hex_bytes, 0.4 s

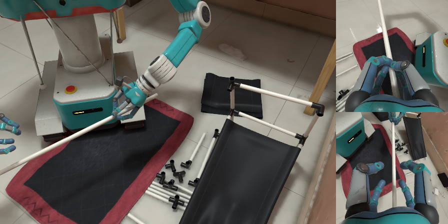R -436 596 471, 76 61 25, 10 26 -96, 50, tips 0 -32 123, 32 0 123, 0 31 123, -32 0 123. L -179 651 612, -74 61 -27, -67 -62 41, 1, tips 0 -2 119, 7 0 118, 0 -17 122, -11 0 121. Camera 947, -1 73 69, 100 1 0

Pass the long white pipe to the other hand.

7FE82885480681B7FD9B6800800800800800800800800800800800800800800800800800800FFF800800800800800800800800800800800800
